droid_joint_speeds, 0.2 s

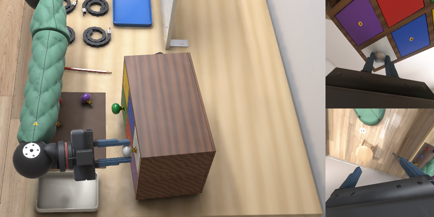R joints 107 27 -85 122 -70 93 -84, 541 48 400, 0 0 -100, 0 100 0, 110. L joints 62 40 -72 80 -20 -99 53, 986 468 165, 47 88 0, -65 35 67, 29. Torso joints 677. Camera 1497 42 1222, -42 43 -80, 61 79 10

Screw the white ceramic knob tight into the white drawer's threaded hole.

[0.00, 0.00, 0.00, 0.00, 0.00, 0.00, 0.00, 0.00, 0.19, 0.05, -0.32, 0.00, 0.19, -0.05, -1.36, 0.79, 0.000]
